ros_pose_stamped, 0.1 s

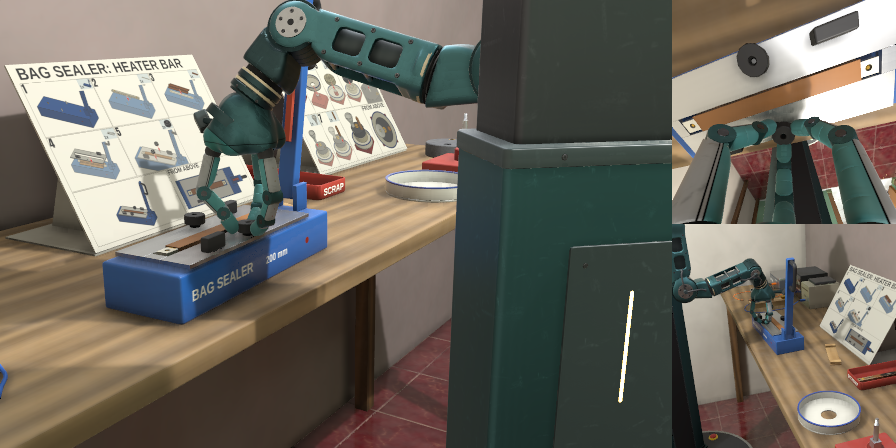R 225 281 81, 0 -1 -100, 4 -100 1, 20, tips 0 -19 151, 15 9 150, -15 9 151. Base. Camera -702 353 326, 95 -19 -26, -20 -98 0
pose: {position: {x: 0.2253, y: 0.2811, z: 0.0811}, orientation: {x: 1.000, y: 0.020, z: 0.002, w: 0.004}}
gripper: {position: 0.0197}
thumb: {thumb_x: 0.0000, thumb_y: -0.0188, thumb_z: 0.1505}
index: {index_x: 0.0154, index_y: 0.0089, index_z: 0.1501}
middle: {middle_x: -0.0155, middle_y: 0.0089, middle_z: 0.1506}
base: {forward: 0.0000, left: 0.0000, turn_left: 0.000}

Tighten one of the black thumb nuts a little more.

pose: {position: {x: 0.2257, y: 0.2822, z: 0.0820}, orientation: {x: 0.988, y: -0.156, z: 0.002, w: 0.000}}
gripper: {position: 0.0049}
thumb: {thumb_x: 0.0000, thumb_y: -0.0063, thumb_z: 0.1440}
index: {index_x: -0.0006, index_y: -0.0001, index_z: 0.1401}
middle: {middle_x: 0.0015, middle_y: -0.0010, middle_z: 0.1401}
base: {forward: 0.0001, left: 0.0000, turn_left: 0.000}
